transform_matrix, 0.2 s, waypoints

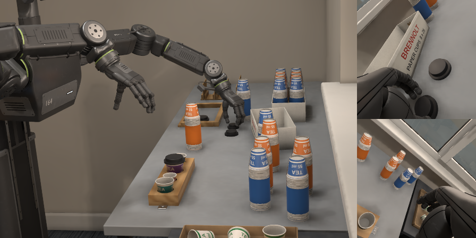R 471 -203 275, 0 0 -100, 100 0 0, 81, tips 13 -10 103, 18 89 104, 3 90 105, -11 90 102, -24 88 86. L 513 503 24, -1 0 -100, -91 41 0, 36, tips 13 -15 104, 20 -63 105, 6 -64 105, -8 -34 56, -18 -33 50. Base. Camera 1116 -1492 653, -36 89 -28, 93 36 -7
right matrix: 0.002 1.000 -0.001 0.471 1.000 -0.002 0.002 -0.203 0.002 -0.001 -1.000 0.275; gripper: 0.081; thumb: 0.013 -0.010 0.103; index: 0.018 0.089 0.104; middle: 0.003 0.090 0.105; ring: -0.011 0.090 0.102; little: -0.024 0.088 0.086
left matrix: -0.411 -0.912 -0.006 0.513 -0.912 0.411 -0.003 0.503 0.005 0.004 -1.000 0.024; gripper: 0.036; thumb: 0.013 -0.015 0.104; index: 0.020 -0.063 0.105; middle: 0.006 -0.064 0.105; ring: -0.008 -0.034 0.056; little: -0.018 -0.033 0.050
base: 0.000 0.000 0.000

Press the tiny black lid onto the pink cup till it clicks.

right matrix: 0.002 1.000 0.000 0.471 1.000 -0.002 0.002 -0.203 0.002 0.000 -1.000 0.275
left matrix: -0.411 -0.912 0.002 0.513 -0.912 0.411 -0.004 0.503 0.003 -0.003 -1.000 0.018; gripper: 0.034; thumb: 0.013 -0.016 0.104; index: 0.020 -0.062 0.105; middle: 0.006 -0.062 0.105; ring: -0.008 -0.033 0.056; little: -0.017 -0.033 0.050
